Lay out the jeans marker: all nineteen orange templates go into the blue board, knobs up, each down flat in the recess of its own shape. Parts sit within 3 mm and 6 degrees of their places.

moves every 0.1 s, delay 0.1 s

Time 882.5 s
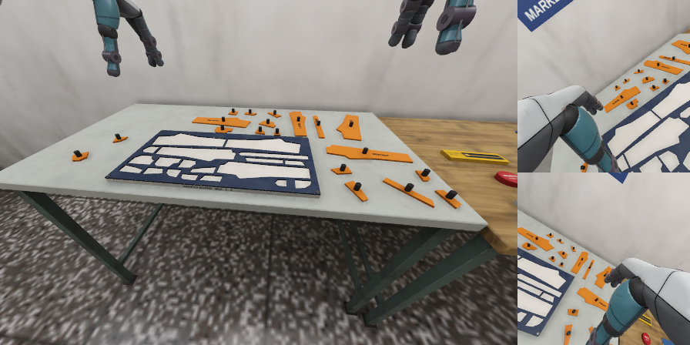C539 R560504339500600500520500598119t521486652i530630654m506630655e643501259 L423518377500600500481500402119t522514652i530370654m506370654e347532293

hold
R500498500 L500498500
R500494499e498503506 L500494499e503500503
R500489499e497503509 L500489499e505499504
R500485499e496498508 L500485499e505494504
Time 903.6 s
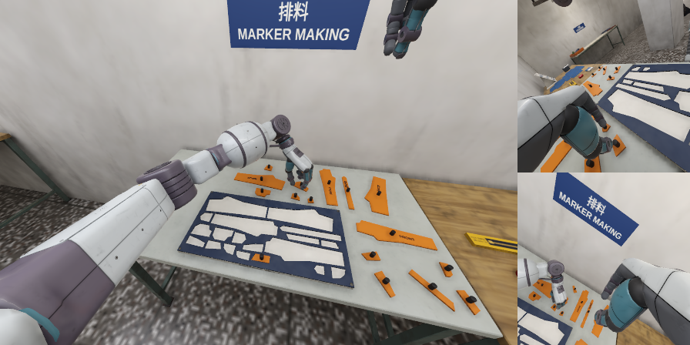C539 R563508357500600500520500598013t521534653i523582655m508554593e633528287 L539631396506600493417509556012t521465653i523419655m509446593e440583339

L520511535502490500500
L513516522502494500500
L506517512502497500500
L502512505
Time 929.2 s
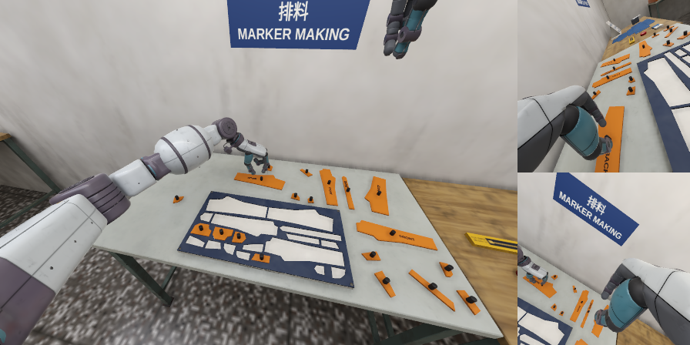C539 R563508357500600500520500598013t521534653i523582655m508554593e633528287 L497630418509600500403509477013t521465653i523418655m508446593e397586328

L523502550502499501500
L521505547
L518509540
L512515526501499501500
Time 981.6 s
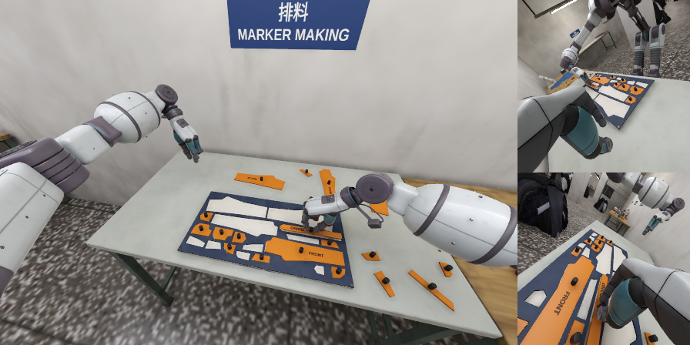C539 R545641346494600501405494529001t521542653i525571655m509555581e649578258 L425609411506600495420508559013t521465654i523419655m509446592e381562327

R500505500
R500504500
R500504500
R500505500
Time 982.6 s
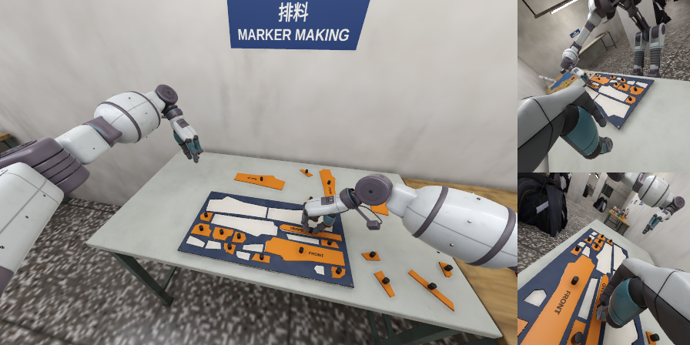C539 R545642346494600501405494530001t522541653i525571655m509555581e649579258 L425609411506600495420508559013t521465654i523419655m509446592e381562327

hold
hold
hold
R500501500500498499500e500497503
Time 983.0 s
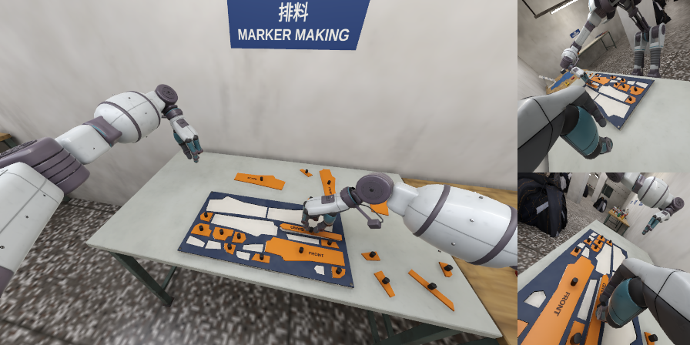C539 R545641346494600501405494530001t522541653i525571655m509555581e649579258 L425609411506600495420508559013t521465654i523419655m509446592e381562327

R500502500500497499500e499497504
R500503500
R500504500500499500500
R500504500
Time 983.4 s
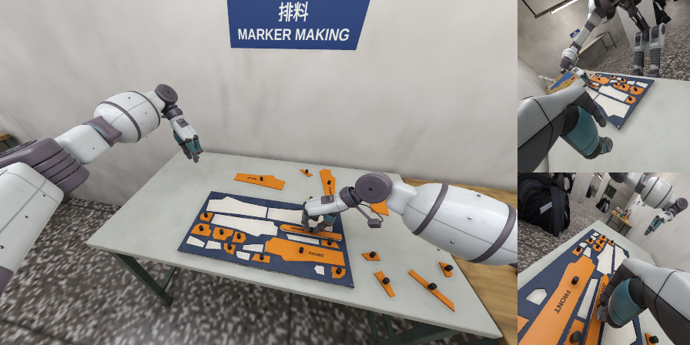C539 R546642346495600501404495527001t522541653i525571655m509555581e649578258 L425609411506600495419508559013t521465654i523419655m509446592e381562327

R500504500
R500503500
R500503500
hold
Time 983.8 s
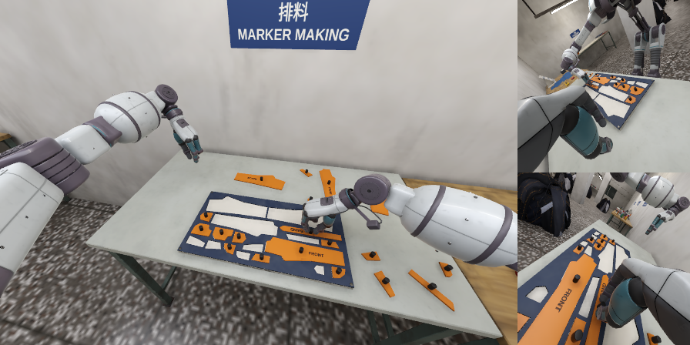C539 R545643346495600501404495527001t522541653i525571655m509555581e649579258 L425609411506600495419508559013t521465654i523419655m509446592e381562327

Rt501507498i500495499
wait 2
Rt501503499i501497499
R500500500t500499500i501500500
Ri500501500
Rt500499500
Ri499501500
Rt500499500i500501500
Rt500495500i499506499m500500501
Rt500494500i499509499m500501504
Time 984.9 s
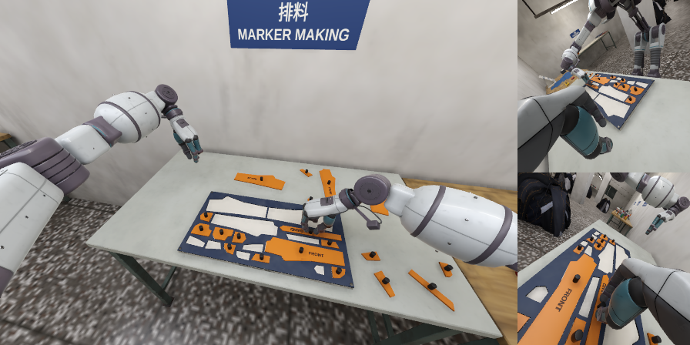C539 R546643346495600501404495527004t522539653i524573655m509555581e649579259 L425609411506600495420508559013t521465654i523419655m509446592e381562327

Rm500501505
Rt500499500m500499508
R500497501i500501501m500498505
R501492501m499499505
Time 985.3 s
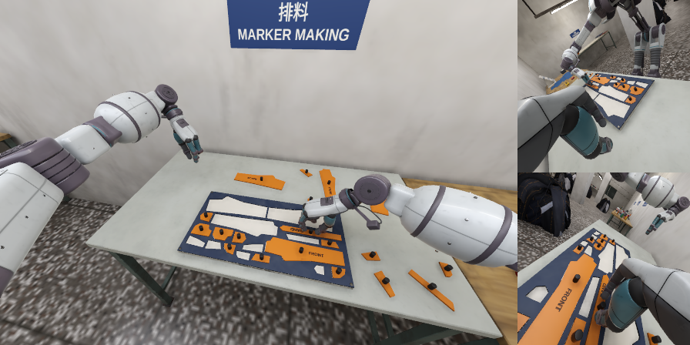C539 R546643346495600501404495527014t521534653i523582654m509556587e649579258 L425609411506600495420508559013t521465654i523419655m509446592e381562327

R507483504500501500500
R516474508500502500500m500500503
R528474515500503500500m500500502
R539483522500504500500e507488494
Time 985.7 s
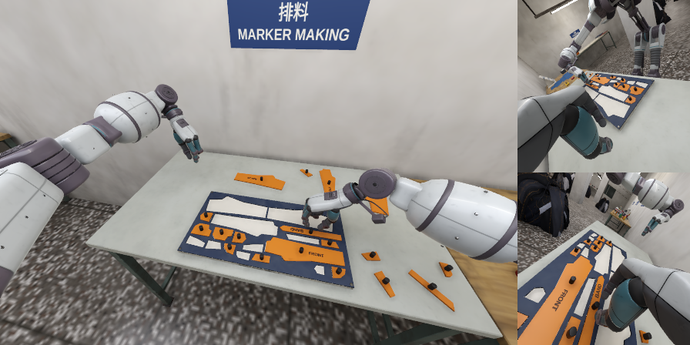C539 R549637348495600501404495528013t521535653i523582655m508554592e650576258 L425609411506600495420508559013t521465654i523419655m509446592e381562327

R546494526500505500500e506491494
R549499528500506500500e504495495
R550499528500506500500e502497497
R550500527500505500500e501498499
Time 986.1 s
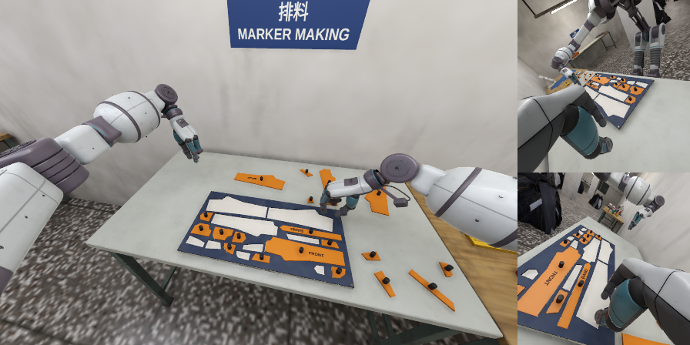C539 R567632358495600502406494535013t521535653i523582655m508554593e652572255 L425609411506600495420508559013t521465654i523419655m509446592e381562327

R549500527501505500500e500499501
R549500528501506500500e499498503
R550500528500506500500
R550501528500506500500
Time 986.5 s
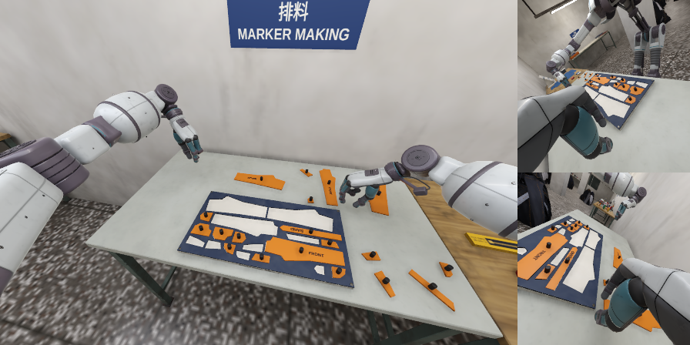C539 R588632370494600503410493542013t521535653i523581655m508554593e652572256 L425609411506600495419508559013t521465654i523419655m509446592e381562327

R549501528500506499500
R549500528501506499500
R549500528501505499500e492496516
R550501527501506499500
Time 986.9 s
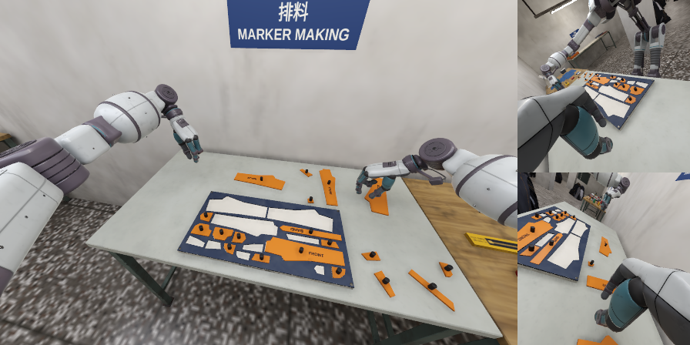C539 R610632382493600503414493550013t521535653i523581655m508554593e649572261 L425609411506600495420508559013t521465654i523419655m509446592e381562327

R547502527501506499500
R544506525500505499500
R533511520500504499500
R521517513
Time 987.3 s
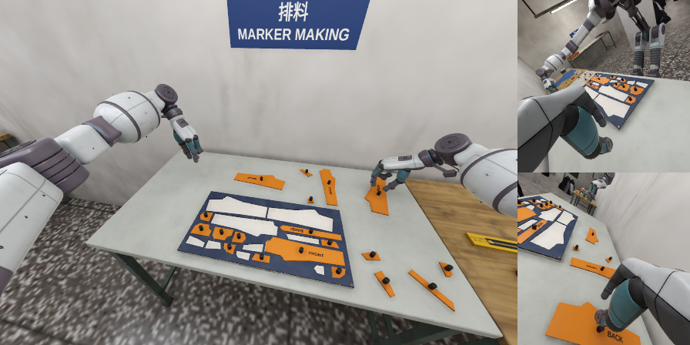C539 R628632392493600504417492556013t521535653i523581655m508554593e644572270 L425609411506600495419508559013t521465654i523419655m509446592e381562327

R510516506
R503511502
R500505500500501499500
hold
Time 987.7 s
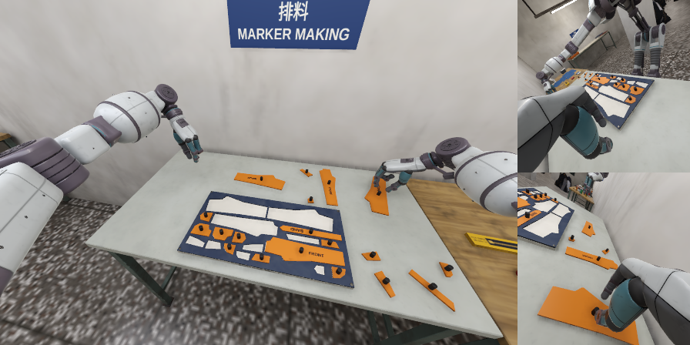C539 R636638397493600504419492558013t521535653i523581655m508554593e639574275 L425609411506600495419508559013t521465654i523419655m509446592e381562327

R500501500
hold
hold
hold
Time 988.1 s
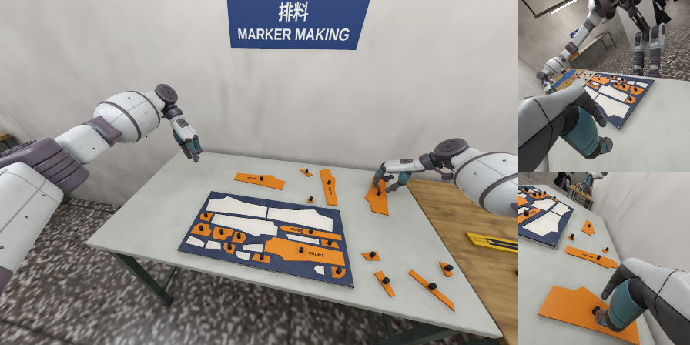C539 R636639397494600504419493558013t521535653i523581655m508554593e639574275 L425609411506600495419508559013t521465654i523419655m509446592e381562327

R500504499
R500508499501500500500t500502500i500497500
R500512500t500505500i500494500
R501513501t500505500i501493500e498502502
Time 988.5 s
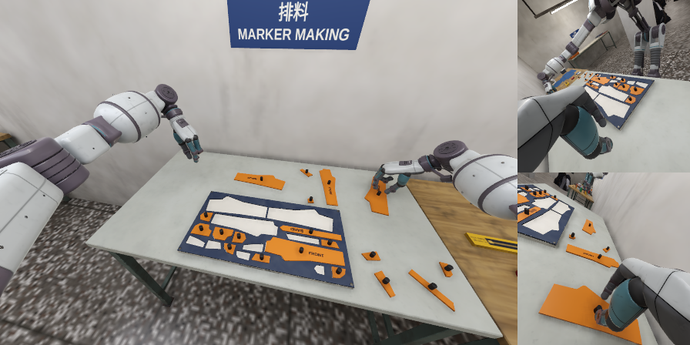C539 R636641397494600505419492558011t522536653i523580655m508554593e639575275 L425609411506600495420508559013t521465654i523419655m509446592e381562327

R500511501t500505500i501493500
R500507500t500504500i501493500
Rt500504500i501493500
R500501500t500501500i500497499
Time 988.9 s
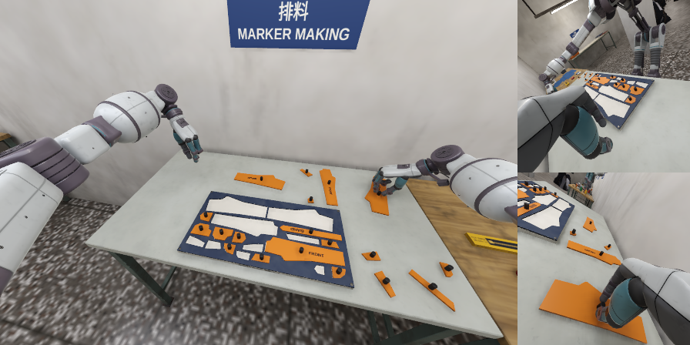C539 R636645397494600505419492558002t522541653i524573656m508554593e639576276 L425609411506600495420508559013t521465654i523419655m509446592e381562327

R500501500t500504499i500495498m500500498
Rt501506498i501494497m500499496
Rt500508498i501492498
Rm500500496
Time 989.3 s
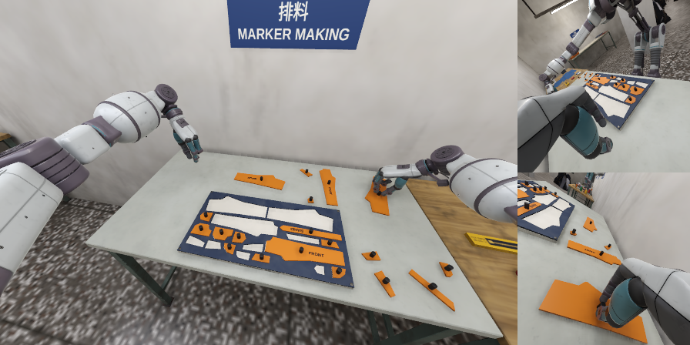C539 R636646397494600505419492558001t522542653i524571655m508554590e638576276 L425609411506600495419508559013t521465654i523419655m509446592e381562327

R500499500m500500496
R499495500m500500496
R497489500t501507498m500500496
R489476499
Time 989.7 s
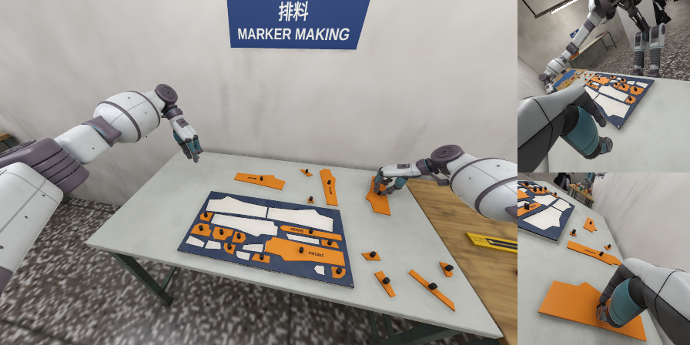C539 R636644397494600505419492558000t521542653i524571656m508554585e639576275 L425609411506600495420508559013t521465654i523419655m509446592e381562327

R479467497m500500497
R464469495m500501497
R452480493e511493487
R445491493e508496490
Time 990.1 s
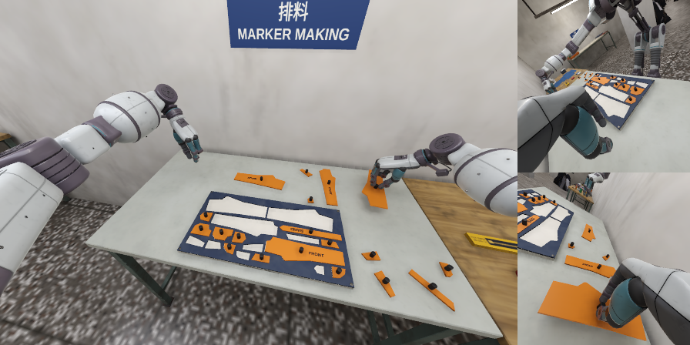C539 R624633396494600505419493558001t521542653i524571656m508555582e643573271 L425608411506600495420508559013t521465654i523419655m509446592e381562327

R444497493e505499493
R443501493500502501500e503501495
R443500493500505501500e502500496
R443499492500509501500e503498496
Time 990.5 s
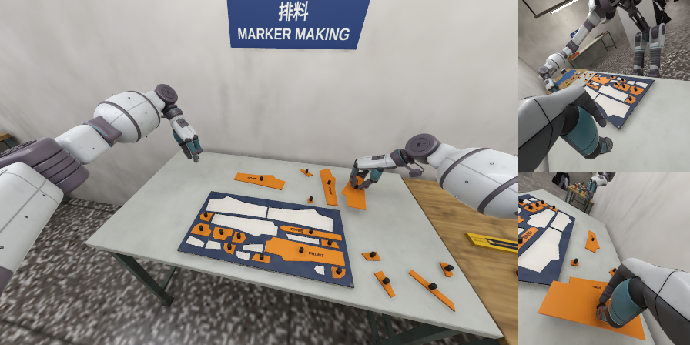C539 R600632392495600505421493560001t521541653i524571656m508555581e646572267 L425609411506600495420508559013t521465654i523419655m509446592e381562327

R443499492500513501500e503497497
R443500493500515501500e501496500
R443499493501516501500e498495505
R443499493500516500500
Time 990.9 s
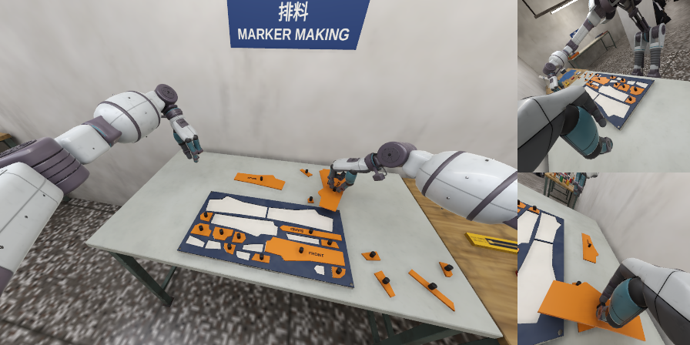C539 R579632390495600505431493572001t521541653i524571656m508555581e646570267 L425609411506600495420508559013t521465654i523419655m509446592e381562327

R443500493500517500500
R443499493501517501500
R443500492500516501500
R443499493500516500500e477514525
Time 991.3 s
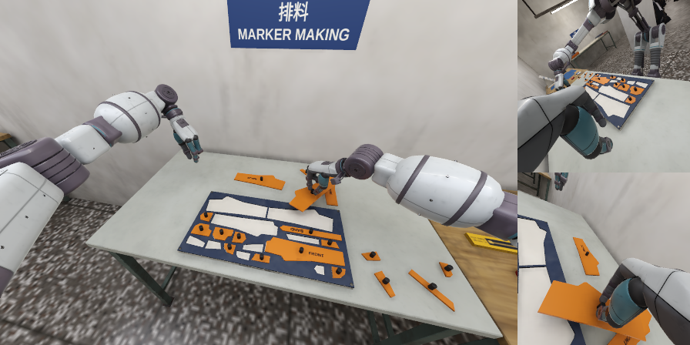C539 R552632386497600507454492588001t521541653i524571656m508555581e642571273 L425609411506600495419508559013t521465654i523419655m509446592e381562327

R443500494500517500500e472515528
R443500493500517500500e467517530
R443500493500517500500e463517532
R443500493500516499500e458517534
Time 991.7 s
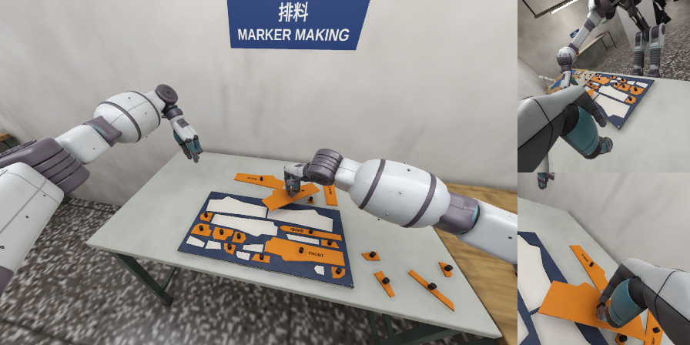C539 R527632383498600507477492597001t521541653i524571656m508555581e631578284 L425609411506600495420508559013t521465654i523419655m509446592e381562327

R443500494500516499500e452516535
R443500493500517499500e447515534
R443500493500517499500e443513533
R442500493500516499500e439512531
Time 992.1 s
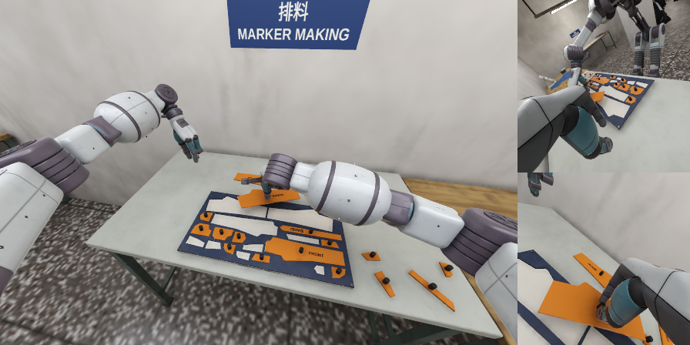C539 R503631380500600508501492600001t521541653i524571656m508555581e611585298 L425609411506600495420508559013t521465654i523419655m509446592e381562327

R443501494500516499500e436511528
R447504494500516499500e437511523
R453508494500514499500e442511516
R466514495500510499500t502507498i501493498e458511508
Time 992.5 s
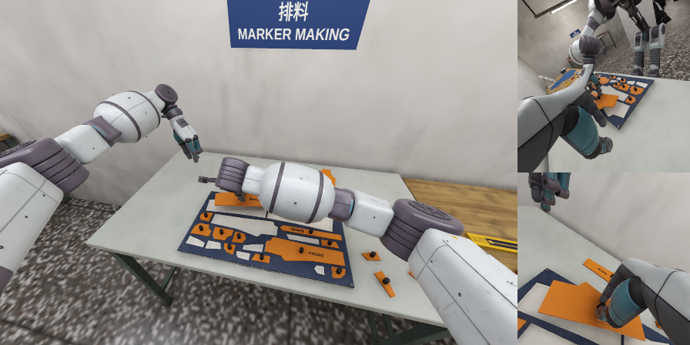C539 R480632377501600508524492597001t521542653i524571656m508555581e585590309 L425609411506600495420508559013t521465654i523419655m509446592e381562327

R480518497500506500500e474510503
R493516499
R498509500
hold
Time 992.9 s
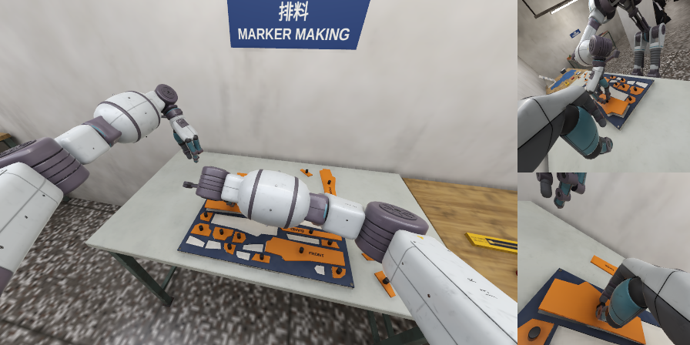C539 R472639376502600508531492595001t522541653i524571656m508555581e572594311 L425609411506600495420508559013t521465654i523419655m509446592e381562327

R500501499
hold
hold
R500501501500500497500
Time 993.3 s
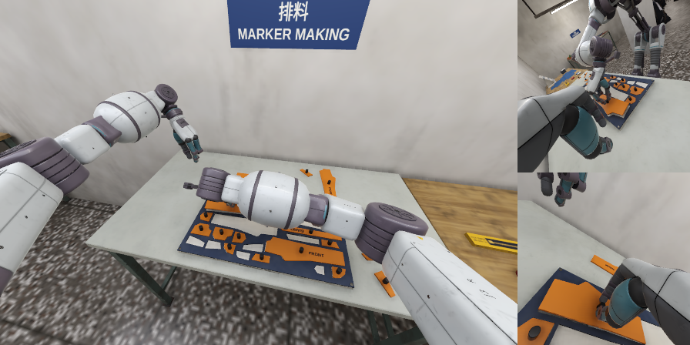C539 R472639376502600508531492595001t522541653i524571656m508555581e572595311 L425609411506600495420508559013t521465654i523419655m509446592e381562327

R500503501501500496500
R499504500501500497500
R499506500
R499505500
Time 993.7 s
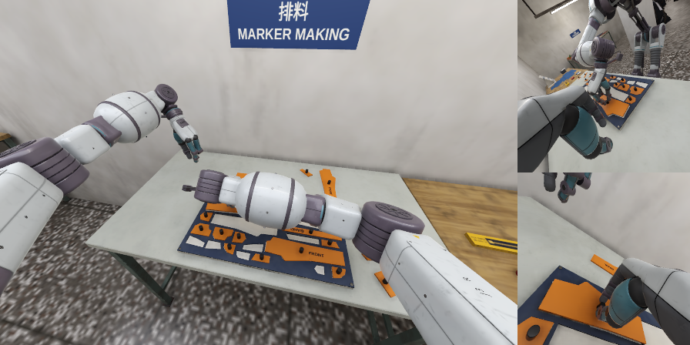C539 R472641377506599509531490595001t522541653i524571656m508555581e571594311 L425609411506600495420508559013t521465654i523419655m509446592e381562327

R500504500
R500502500
R500502500
hold
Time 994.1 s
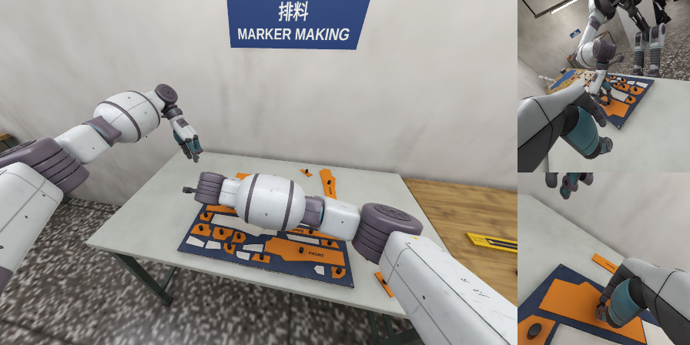C539 R472642377506599509531490595001t522542653i524571656m508555581e570595311 L425609411506600495420508559013t521465654i523419655m509446592e381562327

hold
Rt501503499i501497499
R500500500t500499500i500499500
Ri500501500
hold
Rt500499500i500501500
Ri500502500
Rt500495500i499506500m500500501
Rt500492500i498510499m500501504
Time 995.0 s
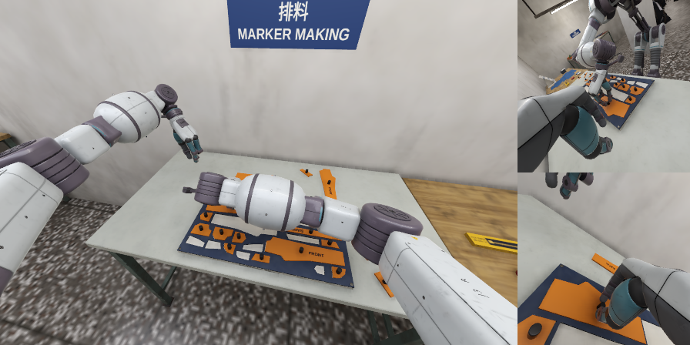C539 R472642377506599509531490595004t522539653i524573656m508555581e570595311 L425609411506600495420508559013t521465654i523419655m509446592e381562327

Rt500494500i499508499m500500505
Rt500498500m500500505
Rt500501500i500501500
R500497500t500502500m500500503
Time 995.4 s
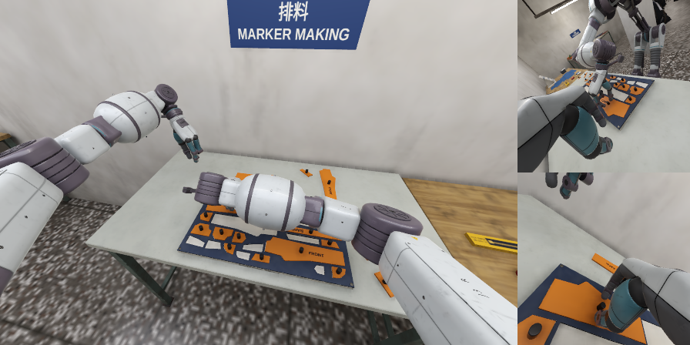C539 R472642377506599509531490595015t521533653i523582655m509555586e570595311 L425609411506600495420508559013t521465654i523419655m509446592e381562327

R500492500m500500503
R502485503
R504480506500501500500m500500503e503488505
R511483516e505487504
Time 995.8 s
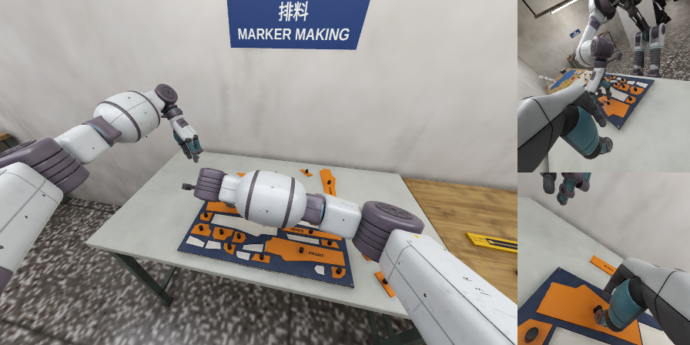C539 R472638377506599509531490595013t521535653i523582655m509555589e571594312 L425609411506600495420508559013t521465654i523419655m509446592e381562327

R518491527499502501500m500500502e508490502
R525498537499503501500m500500502e509492501
R529501543500504501500e509492501
R531500547501504502500e507492502
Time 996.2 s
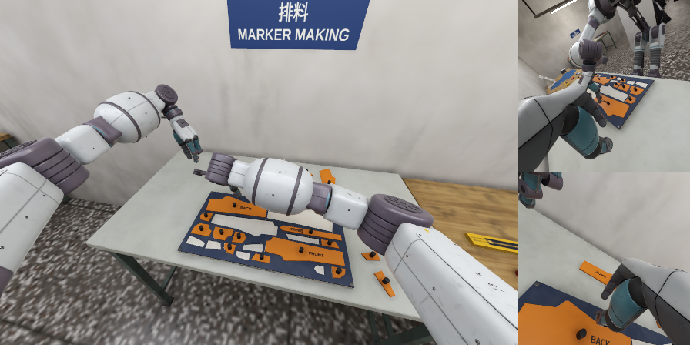C539 R480635390506600507535491593013t521535653i523582655m509555592e573590313 L425609411506600495419508559013t521465654i523419655m509446592e381562327

R531499547501504502500e505492502
R530499546501504501500e502492503
R530499546501504501500e499491504
R526501539501503501500e498494503
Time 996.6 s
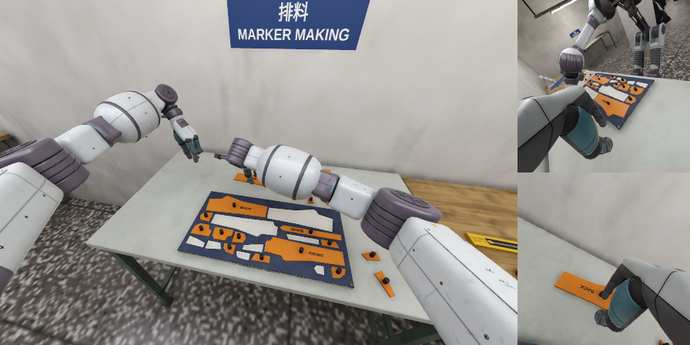C539 R493635410505600507540492591013t521535653i523582655m509555593e575586314 L425609411506600495419508559013t521465654i523419655m509446592e381562327

R520502531501502501500e497495503
R512506519501501501500
R505509509
R501510502
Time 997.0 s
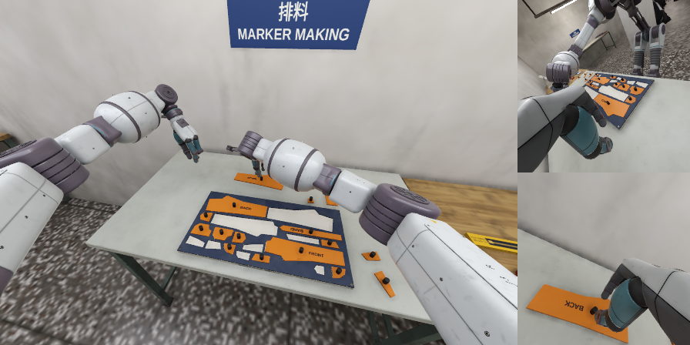C539 R501636421503600506543493590013t521535653i523582655m509555593e574584315 L425609411506600495420508559013t521465654i523419655m509446592e381562327

R500507500
R500504500
hold
hold
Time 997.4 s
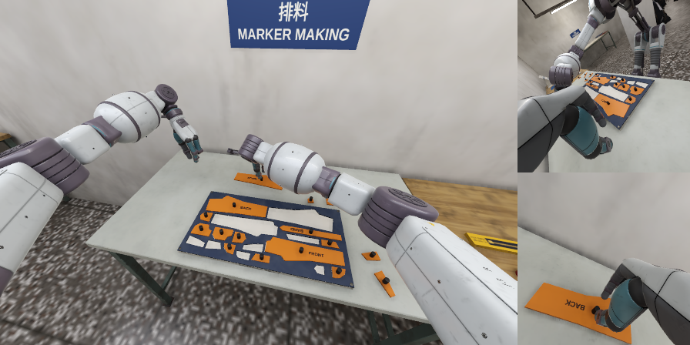C539 R501639422503600507543492590013t521535653i523582655m509555593e574585315 L425609411506600495419508559013t521465654i523419655m509446592e381562327

hold
R500504500
R500508501t500502500i500498500
R500512500t500505500i501495500
R500513500
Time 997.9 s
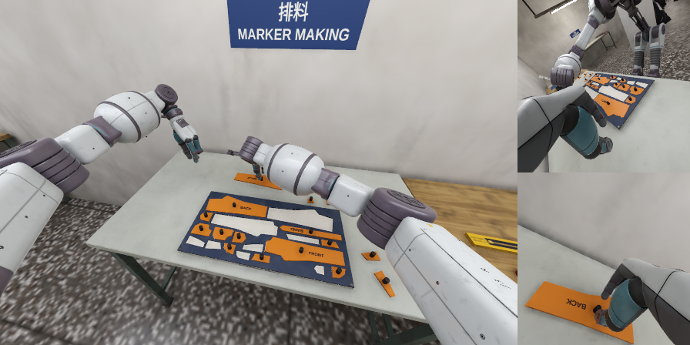C539 R501641422503600507543492590012t522536653i523581655m509555593e573586315 L425609411506600495420508559013t521465654i523419655m509446592e381562327

R500511500t500505500i501495500
R500507501t500504500i500495500
R500504500t500504500i500495500
Rt500505500i500495500
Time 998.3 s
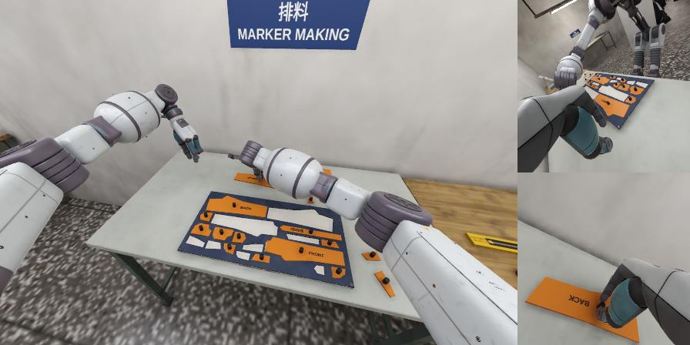C539 R501645422503600507543492590003t522541653i524575655m509555593e572588314 L425609411506600495420508559013t521465654i523419655m509446592e381562327

Rt500501500i500499500
Rt500503498i501495498m500500499
Rt500505498i501493498m500499496
Ri501494498
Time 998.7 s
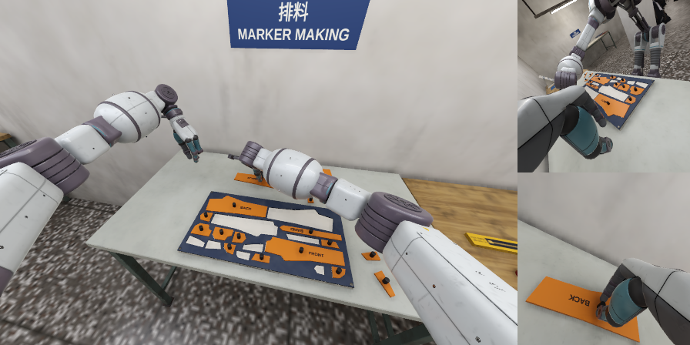C539 R501646422503600507543492590001t522542653i524573655m509555592e572589314 L425609411506600495419508559013t521465654i523419655m509446592e381562327

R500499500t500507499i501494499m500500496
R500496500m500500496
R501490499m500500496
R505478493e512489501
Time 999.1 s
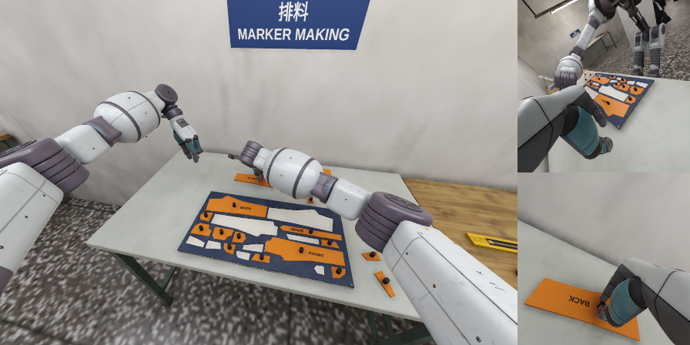C539 R501645422503600507543492590000t521543653i524573655m509554587e572588314 L425609411506600495420508559013t521465654i523419655m509446592e381562327

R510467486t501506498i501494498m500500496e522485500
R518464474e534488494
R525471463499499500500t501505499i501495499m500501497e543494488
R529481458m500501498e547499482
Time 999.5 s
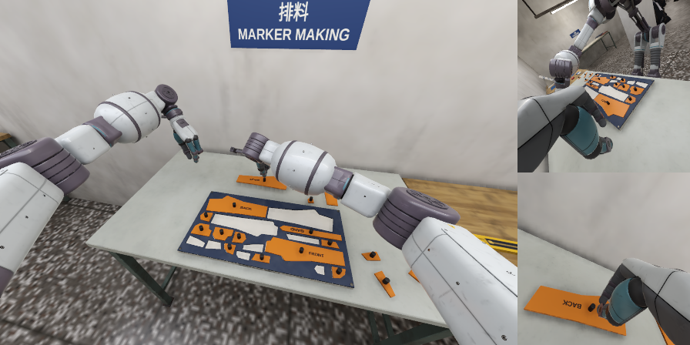C539 R507632413503600508543491590000t522548652i525567654m509554582e582584313 L425609411506600495420508559013t521465654i523419655m509446592e381562327

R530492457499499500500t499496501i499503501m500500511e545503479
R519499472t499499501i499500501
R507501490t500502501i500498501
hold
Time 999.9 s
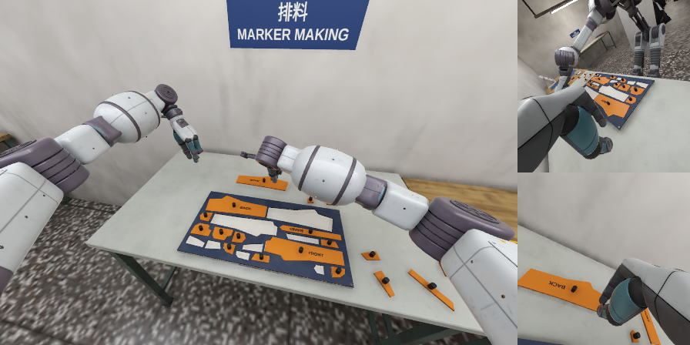C539 R516628400503600509542491590000t521547653i525568655m509554592e599584306 L425608411506600495420508559013t521465654i523419655m509446592e380562327

R499501501500500500500t500501500i500499500
R498500502t500495500i499508501
R497499505t500492500i499510500
R491500516t500489500i498513500
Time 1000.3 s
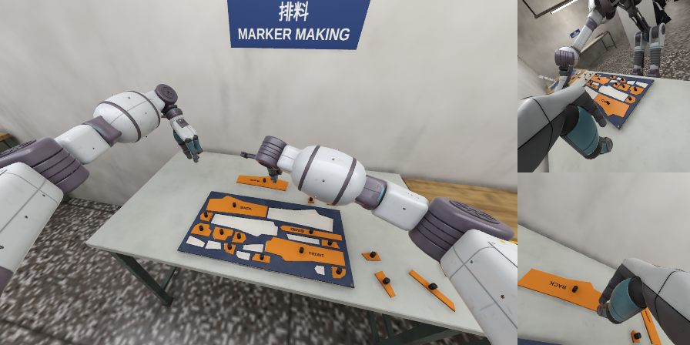C539 R516628400503600508542491590000t521546653i524570656m509554593e599585305 L425609411506600495419508559013t521465654i523419655m509446592e381562327

R483502528499501500500t500490500i499509499
R477508535
R476515537500501499500e460497517
R482520529
